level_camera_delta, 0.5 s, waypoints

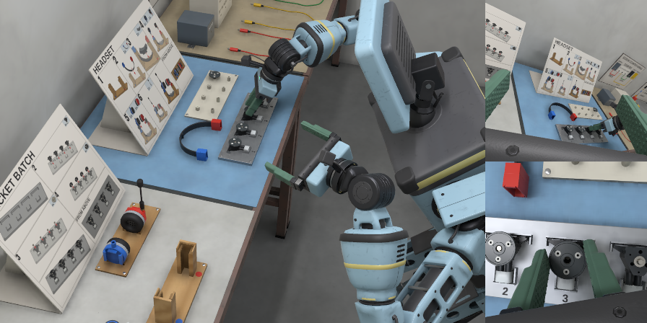R 60 1299 1742, -44 90 0, -3 -1 100, 36. L 125 957 1148, -72 7 69, 63 -36 69, 110. Base. Camera 1350, 2 66 75, 100 -3 0

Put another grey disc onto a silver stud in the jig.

R494508500500499500464 L500500500 B500500500
